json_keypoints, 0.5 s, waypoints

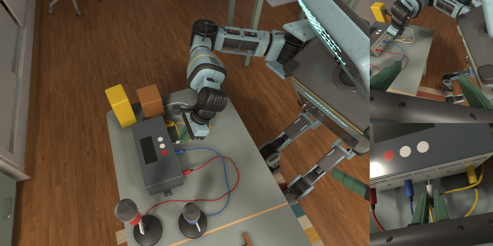R 598 -209 51, 49 -12 -86, -24 -97 0, 11. L 372 183 295, -8 -83 -55, -98 17 -11, 110. Camera 777 170 783, -25 -49 -83, -85 52 -5
{"right": {"points": [539.1, -194.7, 155.0, 601.5, -193.9, 51.3, 594.3, -223.6, 51.3]}, "left": {"points": [382.3, 282.5, 361.3, 308.5, 193.7, 288.5, 435.9, 171.8, 302.2]}}

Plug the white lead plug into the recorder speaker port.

{"right": {"points": [560.2, -200.0, 154.6, 621.5, -204.4, 51.0, 616.8, -223.8, 51.0]}, "left": {"points": [382.2, 282.5, 361.3, 308.5, 193.7, 288.5, 435.8, 171.7, 302.2]}}
